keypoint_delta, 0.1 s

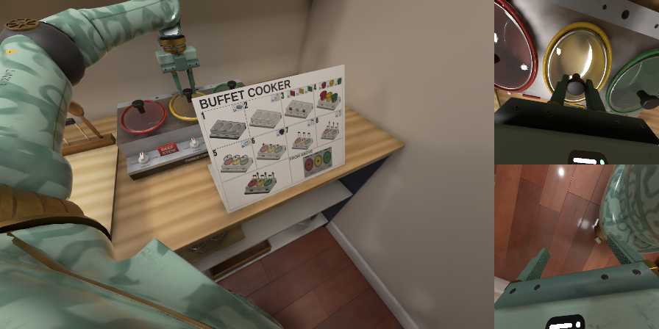R 276 901 -245, -13 97 -22, -87 0 49, 110. L -203 299 576, 3 100 -6, 89 0 45, 31. Base. Head 30 50. Camera 1308, 0 77 64, 100 0 0

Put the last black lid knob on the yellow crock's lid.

R500500500 L500502500472501486528500514 B500500500
